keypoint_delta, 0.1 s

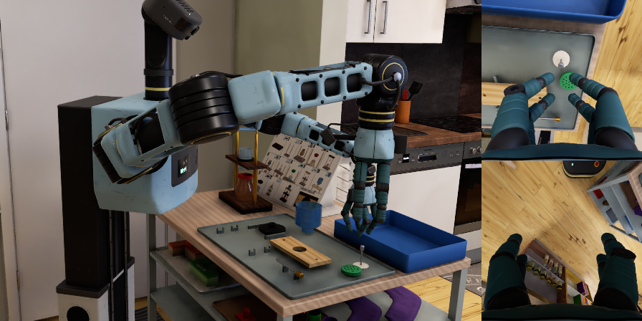R 230 296 948, 0 100 0, 21 0 98, 112, tips 19 -66 131, 19 66 131, -19 66 131, -19 -66 131. L 355 563 1554, 0 100 0, 54 0 -84, 21, tips 19 18 131, 19 -18 131, -19 -19 131, -19 19 131. Base. Camera 1509, 1 23 97, 100 -3 0

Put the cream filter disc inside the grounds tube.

R500500500501500500501500500t500500500i500500500m500500500r500500500 L498509501499500505504500498i500500500m500500500r500500500 B500500500
